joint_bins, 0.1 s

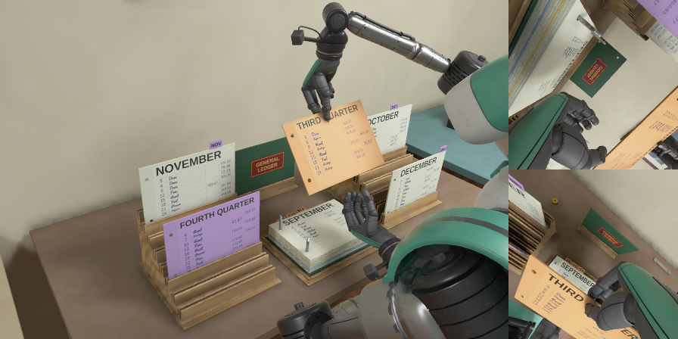R joints 116 36 -83 77 97 -108 55, 509 -157 358, -51 10 -85, 84 -18 -52, 0, tips 14 41 124, 21 53 126, 3 52 124, -10 43 56, -22 42 51. L joints 49 6 -101 98 -65 -81 -93, 395 -161 186, 54 -33 78, -79 13 60, 34, tips 15 -22 124, 21 -71 125, 4 -71 125, -13 -72 121, -27 -74 109. Torso joints 258. Base. Camera -27 659 738, 60 -64 -48, -72 -69 2

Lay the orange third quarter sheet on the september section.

128 128 128 128 128 128 128 1 128 128 128 128 128 128 128 128 128 128 128 128 128 128 128 129 129 127 127 125 128 131 89 128 128 128 128 128 128 128 128 128 128 128 128 128 128 128 128 128 128 128
